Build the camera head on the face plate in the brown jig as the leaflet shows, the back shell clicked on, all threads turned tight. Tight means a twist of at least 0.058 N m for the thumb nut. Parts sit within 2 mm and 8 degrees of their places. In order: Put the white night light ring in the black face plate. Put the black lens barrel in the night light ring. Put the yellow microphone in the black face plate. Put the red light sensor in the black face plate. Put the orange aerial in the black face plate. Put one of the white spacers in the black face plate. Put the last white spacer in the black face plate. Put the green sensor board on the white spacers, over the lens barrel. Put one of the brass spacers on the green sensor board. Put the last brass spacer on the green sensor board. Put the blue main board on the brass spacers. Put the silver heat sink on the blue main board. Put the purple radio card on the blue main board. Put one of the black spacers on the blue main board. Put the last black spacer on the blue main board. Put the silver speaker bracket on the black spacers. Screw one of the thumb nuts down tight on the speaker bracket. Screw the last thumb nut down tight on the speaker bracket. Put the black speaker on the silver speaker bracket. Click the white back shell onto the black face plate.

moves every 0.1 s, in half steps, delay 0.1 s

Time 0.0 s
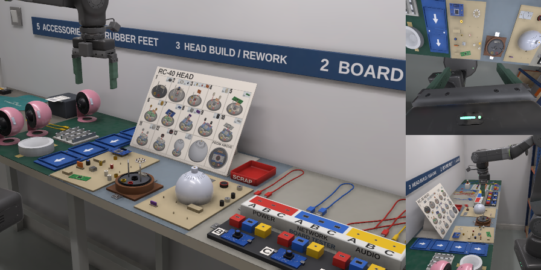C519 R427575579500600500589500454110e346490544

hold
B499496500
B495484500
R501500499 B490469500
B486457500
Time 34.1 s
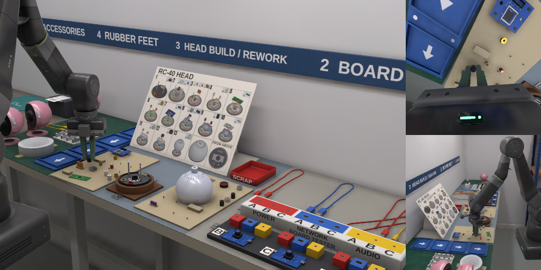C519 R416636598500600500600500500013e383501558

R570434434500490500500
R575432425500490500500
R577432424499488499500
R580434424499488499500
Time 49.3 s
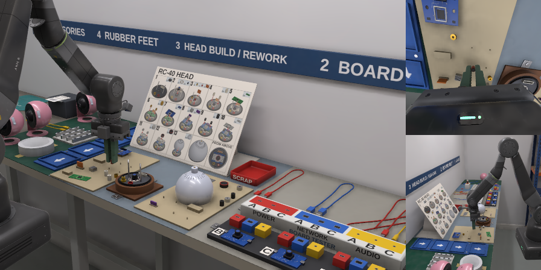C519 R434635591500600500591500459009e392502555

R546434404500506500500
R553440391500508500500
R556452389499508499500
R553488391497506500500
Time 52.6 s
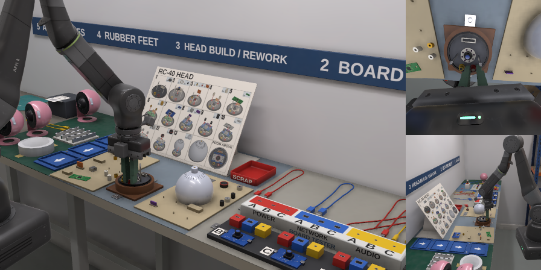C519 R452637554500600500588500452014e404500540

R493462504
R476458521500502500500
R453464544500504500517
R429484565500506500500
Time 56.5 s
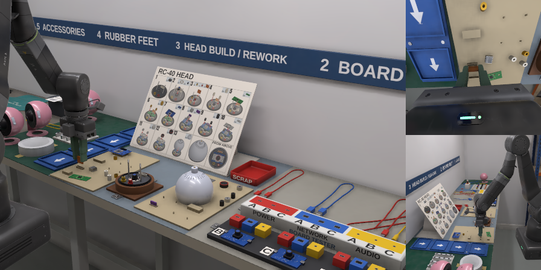C519 R410635593500600500581500442023e379499554

R581470459500504500500
R602484447
R612494443499504499500
R613498441499504499500
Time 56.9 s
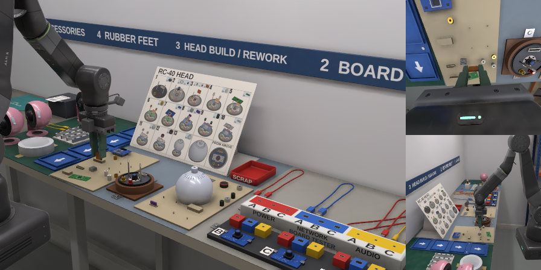C519 R431631583500600500580501440023e388498548

R612500443499504499500
R608502444
R591506452500502497500
R569512465
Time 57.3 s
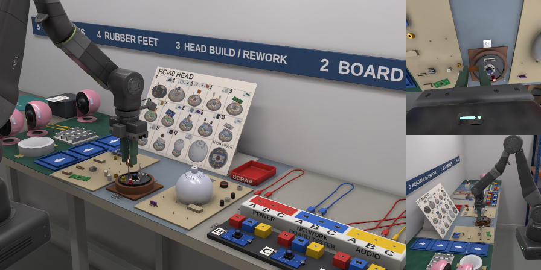C519 R454631571500600501578501438023e401501545

R538512479
R514510492
hold
hold
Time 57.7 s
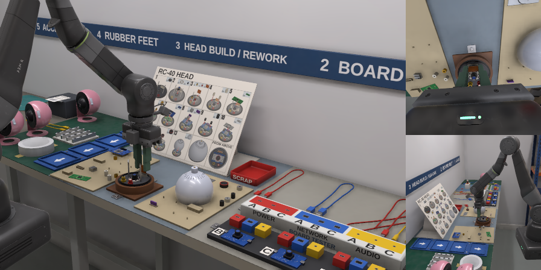C519 R459633568501600500578500438023e406503546

hold
hold
R497502500499502501500
R497506500497502503500
R499508499497500503500
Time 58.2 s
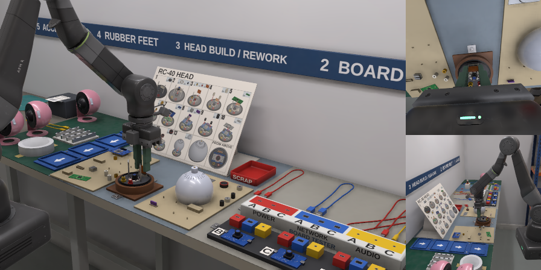C519 R459634569499600499578500437023e406503546

R499506499
hold
hold
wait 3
R500502500
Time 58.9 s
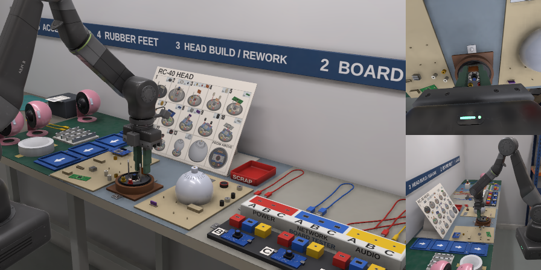C519 R459635568499600499578500437023e407504547

R500506500
hold
R497500500500500500510
R497500500500500500505
hold
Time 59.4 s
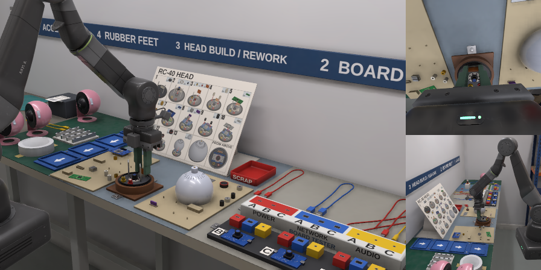C519 R459636569499600498578500437023e408504548

R499500499
hold
hold
hold
R499492499
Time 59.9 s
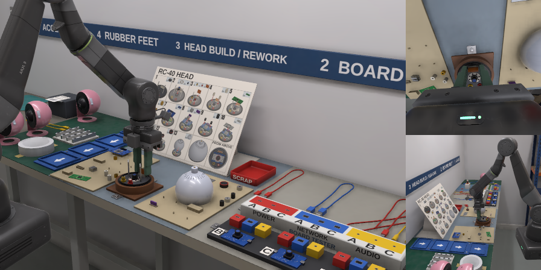C519 R459636569499600498578500437028e408504548

R497482500
R496456499
R487432501
R456430507501500499500
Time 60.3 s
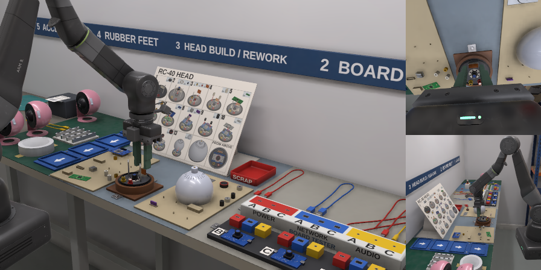C519 R458627569499600499578500437028e402500543

R421450514501500499494
R399506518501500499500
R398558519
R428578515
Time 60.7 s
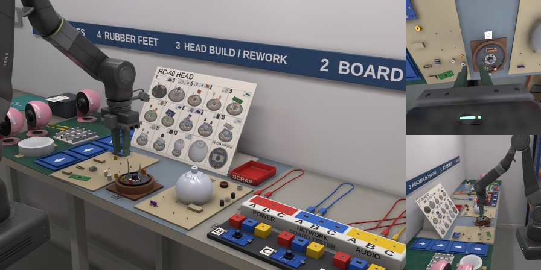C519 R439628572500600499578499437022e391496542

R460572508
R483548503
R494520500
hold
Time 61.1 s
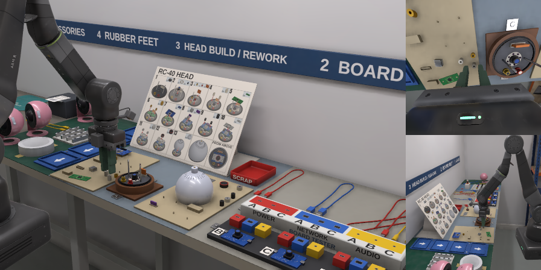C519 R433639574500600499578500437022e394500550

hold
hold
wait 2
R501510499
R503520497
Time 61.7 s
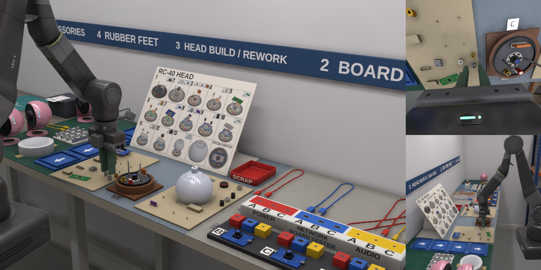C519 R434640574500600500578500437022e395500550

R501520499
R499514499
R499506499
hold
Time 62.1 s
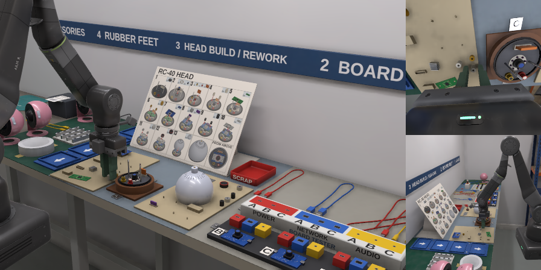C519 R434643574500600500578500437022e397502553

R499500499
R499500499501500499486
hold
R499498499500500500500
hold
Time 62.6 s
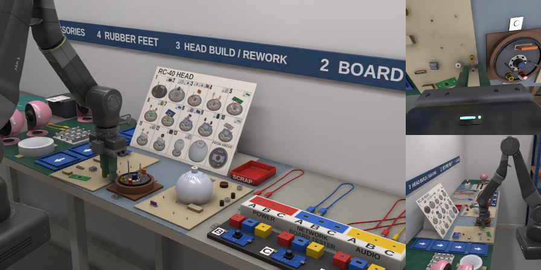C519 R434643573500600500578500437014e397502553

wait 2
R499500499500500500497
R499500499500500500497
R500498500500500500497
R500498500500500500497
R499500499500500500504
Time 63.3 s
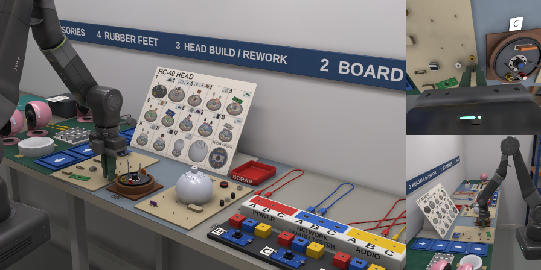C519 R434643573500600500578500437011e397502553

hold
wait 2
R499492499
R500482500500502500500
R504458496500510500500
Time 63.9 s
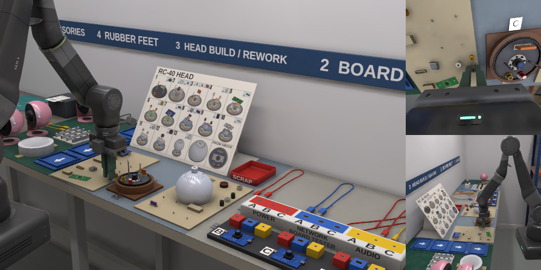C519 R434641573500600500578500437011e396501551

R513436490500524500500
R531422480500552500500
R548422469500578500500
R560432464500596500500
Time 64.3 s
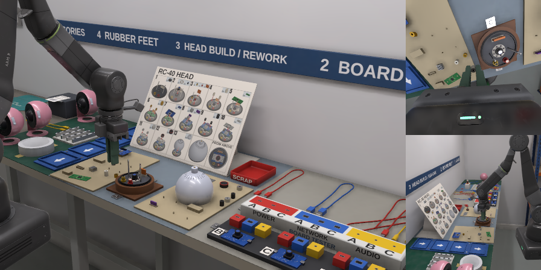C519 R441626569500600500548500412011e390496539

R565444461499604499500
R561462462499602499500
R555480465500592500500
R544510473500572500500
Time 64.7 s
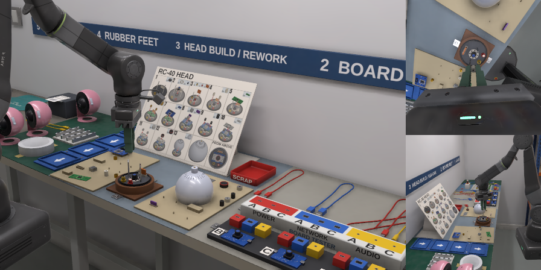C519 R455617561499600500474500403011e393495534

R530532482499552499500
R514528492499528499500
R503512497
hold
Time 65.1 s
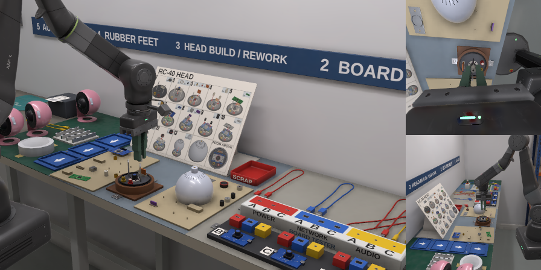C519 R459622559500600500451500413011e398497536

hold
hold
R497504500
R497510500
R499512501
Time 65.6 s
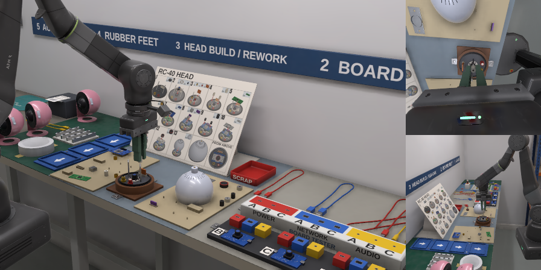C519 R459623559500600500452500412011e399498536

R500510500
R499512499
R496512499
R497506500
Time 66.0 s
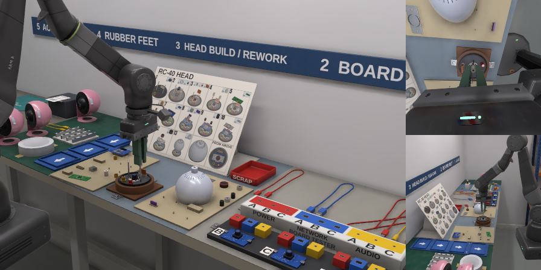C519 R459626559500600500452500412011e401498538

hold
hold
hold
R499514499
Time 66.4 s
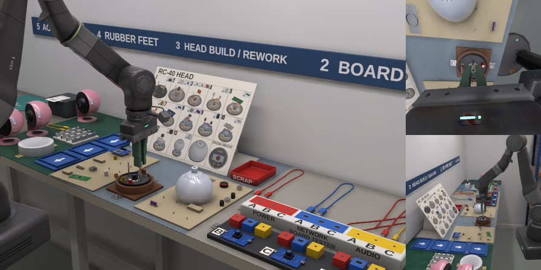C519 R459626559500600500452500412011e401498538

R499530499
R499542501
R499544501
R500532500
